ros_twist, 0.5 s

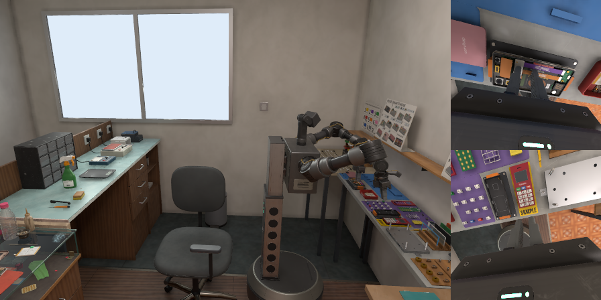R 475 -300 1014, 25 0 -97, 0 -100 -1, 13. L 543 265 891, 0 1 -100, -1 -100 -1, 20. Base. Camera -318 -1877 1754, -7 96 -29, 100 7 0

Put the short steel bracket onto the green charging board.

right_twist: {linear: {x: 0.000, y: 0.000, z: 0.000}, angular: {x: 0.00, y: 0.00, z: 0.00}}
right_gripper: {position: 0.013}
left_twist: {linear: {x: -0.019, y: 0.086, z: 0.033}, angular: {x: -0.01, y: 0.00, z: 0.66}}
left_gripper: {position: 0.020}
cmd_vel: {linear: {x: 0.000, y: 0.000}, angular: {z: 0.000}}
